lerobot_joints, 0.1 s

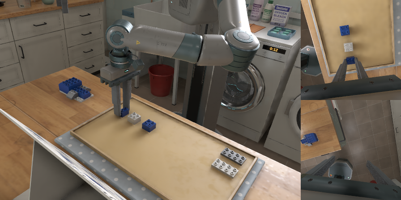R joints 99 29 -85 88 -82 99 -120, 655 -150 1114, 0 0 -100, 0 -100 0, 128. L joints 58 57 -57 97 74 -97 147, 594 426 899, 0 0 -100, 92 39 0, 31. Torso joints 736. Base. Camera 848 1099 1390, -40 -75 -53, -89 45 4
{"right_j1.pos": 99.2, "right_j2.pos": 29.5, "right_j3.pos": -85.3, "right_j4.pos": 88.3, "right_j5.pos": -82.4, "right_j6.pos": 99.1, "right_j7.pos": -120.2, "right_grip.pos": 100, "left_j1.pos": 57.7, "left_j2.pos": 57.4, "left_j3.pos": -57.0, "left_j4.pos": 97.2, "left_j5.pos": 73.7, "left_j6.pos": -96.8, "left_j7.pos": 146.9, "left_grip.pos": 24, "t1.pos": 736.0, "forward.pos": 0.0, "left.pos": 0.0, "turn_left.pos": 0.0}

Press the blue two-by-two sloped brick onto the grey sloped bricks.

{"right_j1.pos": 99.2, "right_j2.pos": 29.5, "right_j3.pos": -85.3, "right_j4.pos": 88.3, "right_j5.pos": -82.4, "right_j6.pos": 99.1, "right_j7.pos": -120.2, "right_grip.pos": 100, "left_j1.pos": 59.5, "left_j2.pos": 57.4, "left_j3.pos": -56.4, "left_j4.pos": 97.6, "left_j5.pos": 75.0, "left_j6.pos": -99.0, "left_j7.pos": 146.2, "left_grip.pos": 14, "t1.pos": 736.1, "forward.pos": 0.0, "left.pos": 0.0, "turn_left.pos": 0.0}
